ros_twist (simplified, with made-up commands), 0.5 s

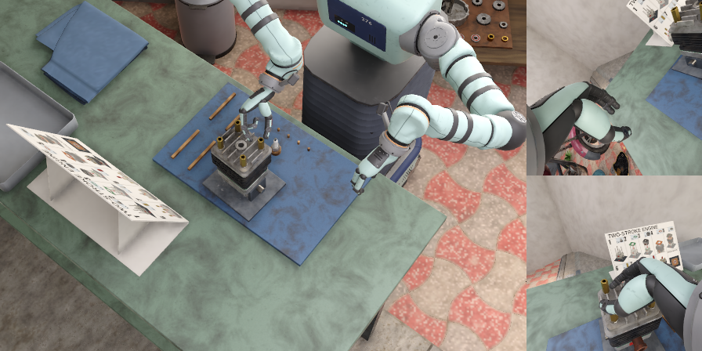R 585 31 269, 50 58 -64, 75 -66 0, 14, tips 12 21 104, 12 58 106, 5 37 61. L 538 306 286, 1 0 -100, -99 17 0, 34, tips 13 -16 104, 17 -63 105, 4 -63 105. Base. Camera 1276 623 1719, -37 -31 -87, -62 79 -2

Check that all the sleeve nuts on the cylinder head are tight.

right_twist: {linear: {x: 0.095, y: -0.006, z: -0.004}, angular: {x: 0.00, y: -0.01, z: 0.66}}
right_gripper: {position: 0.014}
right_thumb: {thumb_x: 0.000, thumb_y: 0.000, thumb_z: 0.000}
right_index: {index_x: 0.000, index_y: 0.000, index_z: 0.000}
right_middle: {middle_x: 0.000, middle_y: 0.000, middle_z: 0.000}
left_twist: {linear: {x: 0.001, y: -0.001, z: 0.000}, angular: {x: 0.00, y: 0.00, z: 0.00}}
left_gripper: {position: 0.034}
left_thumb: {thumb_x: 0.000, thumb_y: 0.000, thumb_z: 0.000}
left_index: {index_x: 0.000, index_y: 0.000, index_z: 0.000}
left_middle: {middle_x: 0.000, middle_y: 0.000, middle_z: 0.000}
cmd_vel: {linear: {x: 0.000, y: 0.000}, angular: {z: 0.000}}
